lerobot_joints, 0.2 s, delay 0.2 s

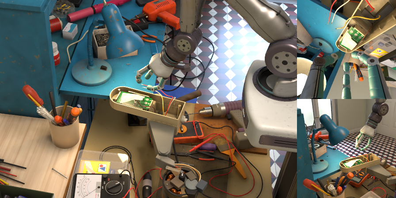R joints 16 47 135 -32 -99, 426 -106 114, 49 -14 -86, 14 99 -8, 27, tips 0 -20 123, 17 10 123, -17 10 123. Torso joints 686. Camera 310 1024 1103, 7 -73 -68, -99 -13 4
{"j1.pos": 16.2, "j2.pos": 46.9, "j3.pos": 134.6, "j4.pos": -32.3, "j5.pos": -99.3, "grip.pos": 22, "thumb_x.pos": 0.0, "thumb_y.pos": -20.0, "thumb_z.pos": 123.2, "index_x.pos": 17.5, "index_y.pos": 10.1, "index_z.pos": 123.1, "middle_x.pos": -17.3, "middle_y.pos": 10.0, "middle_z.pos": 123.0, "t1.pos": 686.1}

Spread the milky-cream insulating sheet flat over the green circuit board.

{"j1.pos": 14.0, "j2.pos": 56.7, "j3.pos": 119.1, "j4.pos": -30.1, "j5.pos": -130.2, "grip.pos": 23, "thumb_x.pos": 0.0, "thumb_y.pos": -20.1, "thumb_z.pos": 123.2, "index_x.pos": 17.5, "index_y.pos": 10.3, "index_z.pos": 123.1, "middle_x.pos": -17.0, "middle_y.pos": 10.1, "middle_z.pos": 123.8, "t1.pos": 686.1}
